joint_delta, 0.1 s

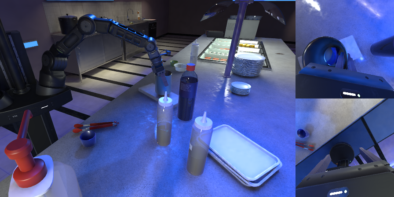R joints -64 -6 -40 114 -22 80 30, 379 -160 277, 0 0 -100, 0 -100 0, 110. L joints 21 33 -34 71 -2 44 7, 496 691 130, 19 34 -92, 79 -61 -6, 10. Torso joints 595. Camera 1169 -56 577, -66 58 -49, 66 75 0

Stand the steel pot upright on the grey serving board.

R500500500500500500500500 L503504497492499503502490
